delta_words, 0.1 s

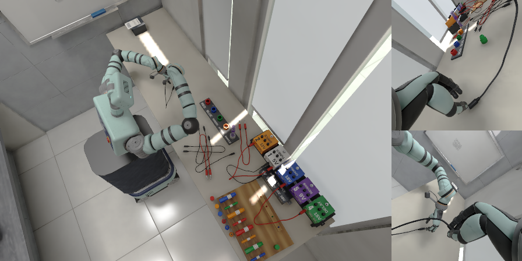R -238 1205 939, 1 99 15, -38 -14 91, 6, tips 12 30 104, 18 47 106, 3 49 105. L -289 1446 1053, 0 100 0, -96 0 27, 17, tips 13 -25 104, 18 -55 106, 4 -54 105. Base. Camera 1509, -8 90 42, 100 8 0

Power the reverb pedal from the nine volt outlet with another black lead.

R right 0 close 6t502514495i499491496m500495497 L left 1 down 1 close 1t500500500i500501499m500501500 B500500500
